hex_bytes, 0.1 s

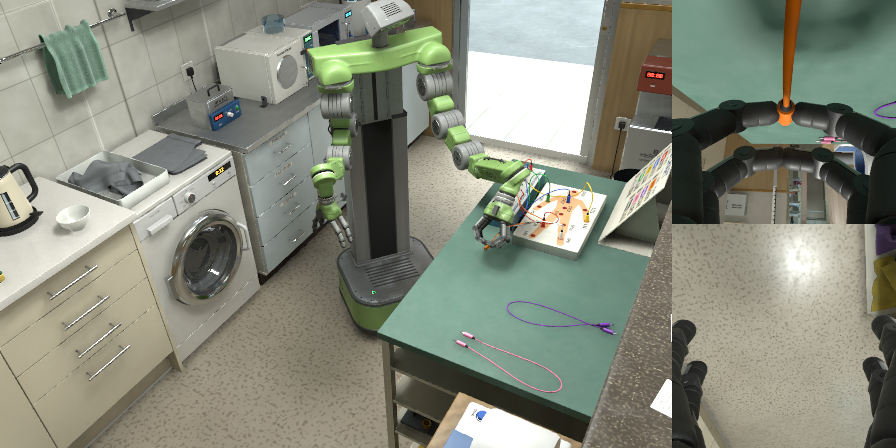R -132 1293 1775, 3 100 3, 71 0 -71, 126, tips 18 -74 147, 18 74 147, -18 74 147, -18 -74 147. L 379 1231 1561, -44 75 -49, 76 1 -65, 6, tips 18 12 131, 18 -11 131, -18 -6 129, -18 6 129. Base. Camera 2111, -5 57 82, 100 9 0

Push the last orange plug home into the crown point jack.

8008008008008008000008008008008008008008008008008008008008548197108128D87D8FFF8007F37F38008137F38008137ED8007ED7F3800800800
